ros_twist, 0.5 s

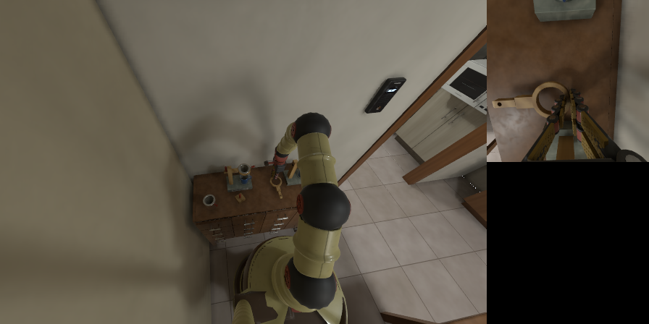R 615 -103 43, -1 0 -100, 100 3 -1, 9. Camera 55 182 1020, 59 -7 -81, -11 -99 0

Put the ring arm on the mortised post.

twist: {linear: {x: -0.112, y: -0.098, z: 0.154}, angular: {x: -0.01, y: -0.01, z: -0.53}}
gripper: {position: 0.006}
